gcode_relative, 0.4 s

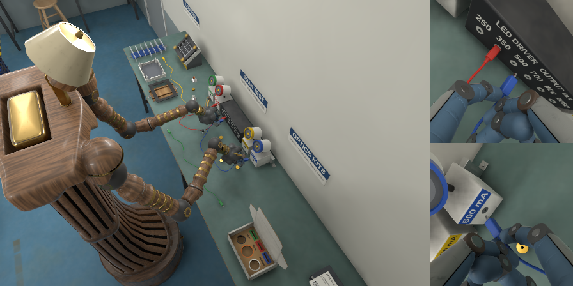R 779 -80 93, 59 -10 -80, -79 14 -60, 0, tips 0 19 150, 10 0 175, 0 -25 109, -11 0 175. L 784 271 92, 60 -1 -80, 80 -2 60, 0, tips 0 -19 149, 10 -1 174, 0 24 109, -11 -2 174. Base. Camera 198 -962 1688, 25 54 -80, 90 -43 -2

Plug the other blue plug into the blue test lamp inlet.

T1 G91 G1 X14.6 Y1.7 Z-34.8 A-0.2 B-0.3 C7.4 S0.0
T2 G91 G1 X14.9 Y-0.6 Z-34.3 A0.1 B0.1 C0.0 S0.0
